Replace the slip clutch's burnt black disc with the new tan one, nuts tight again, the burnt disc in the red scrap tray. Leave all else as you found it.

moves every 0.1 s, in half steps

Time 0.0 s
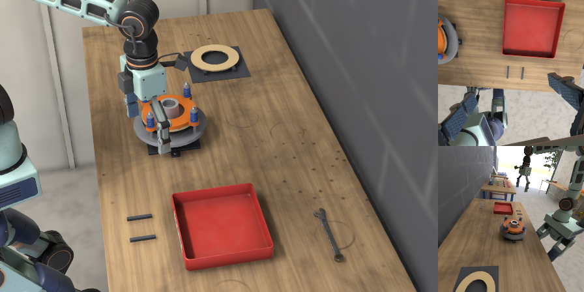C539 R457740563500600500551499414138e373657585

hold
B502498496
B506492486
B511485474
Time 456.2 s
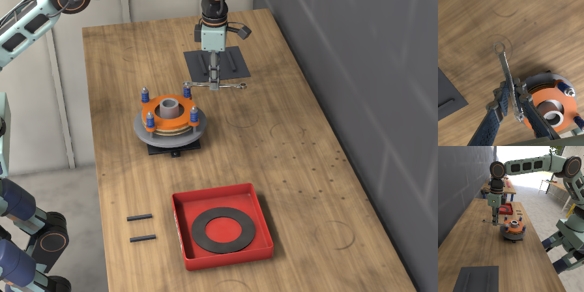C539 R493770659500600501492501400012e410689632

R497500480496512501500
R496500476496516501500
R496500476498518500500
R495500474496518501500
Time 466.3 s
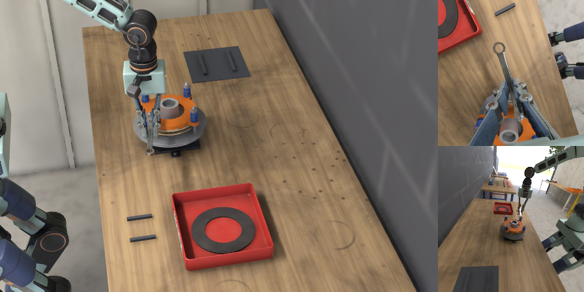C539 R453771607502600500400502498012e374661619

R476498500501518504500
R476498500501518504500
R476498502501516504500
R476498502501518504500
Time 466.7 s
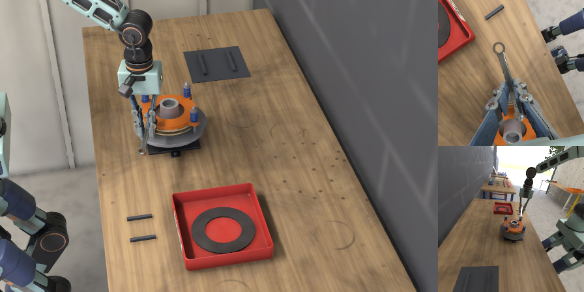C539 R450771607502600500401502510012e372661619

R474498503501518504500
R474498505501518504500
R474498505501518506500
R475498507501518506500
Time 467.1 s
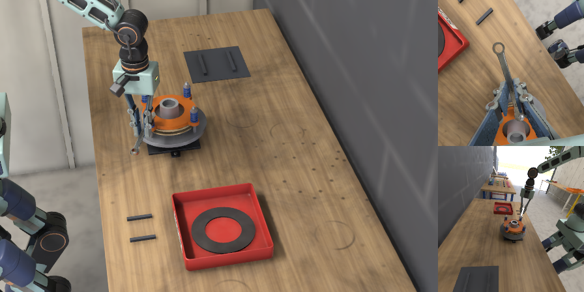C539 R448771608502600500403502523013e370660619

R473498507501518504500
R473498507501518504500
R473498509501518506500
R473498509501518506500
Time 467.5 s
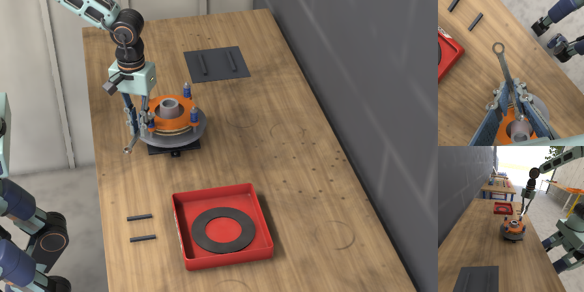C539 R446771608502600500406502534013e368659620

R473498511501520506500
R473498511501520506500
R474498513501518504500
R472498513501518504500
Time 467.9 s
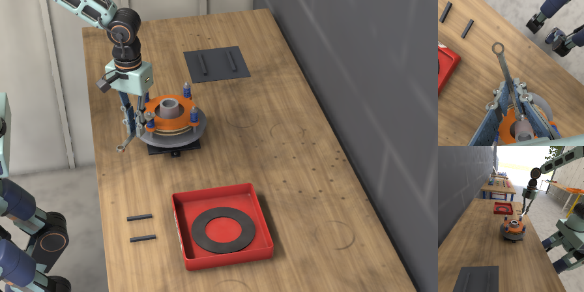C539 R444771609502600499411503546013e366659620

R472498515501520506500
R472498515501520506500
R476498514503514506500
hold
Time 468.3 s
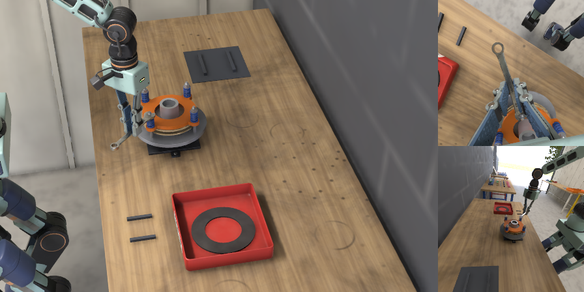C539 R442771610503600499417503555013e364658620

hold
R485500509501500506500
R489500508501498506500
R494500503501492506500
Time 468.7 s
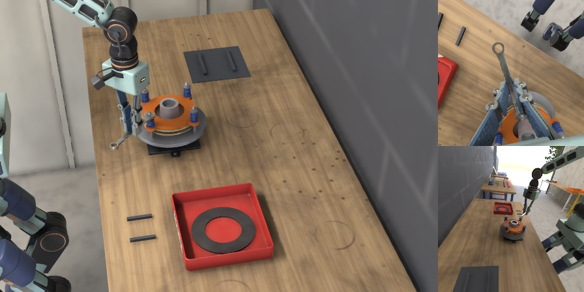C539 R442771610502600499416502555013e365658620

R502500498501488504500
R504498489500488502500
R502498479500490500500
R497494474
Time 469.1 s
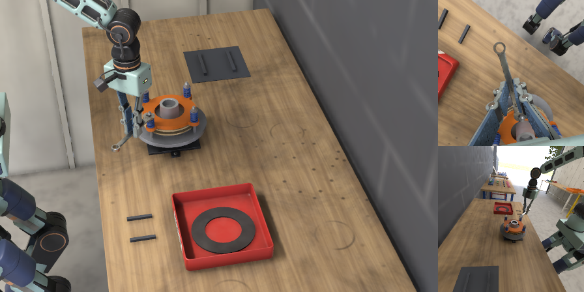C539 R443770608500600500413500548012e367659620

R495484474
R494462489
R497444505
R508442525500494502500
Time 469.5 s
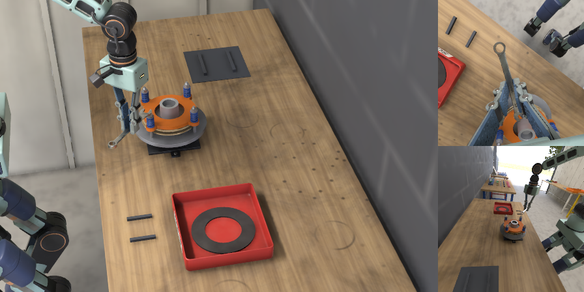C539 R441763605501600500412501548012e362658619

R526454534500486502500
R561472512500476500500
R590486482500466500500
R607494465502462500500
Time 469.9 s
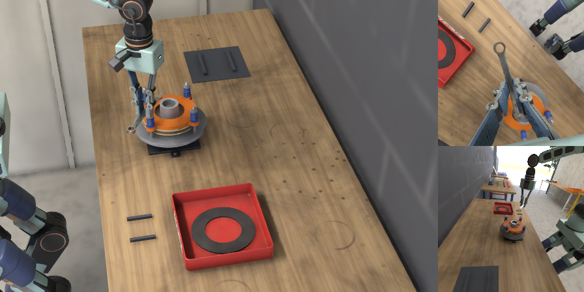C539 R453755607500600500405500532012e371660620

R604496465500462500500
R579494474500470498500
R554496484500480498500
R525498492
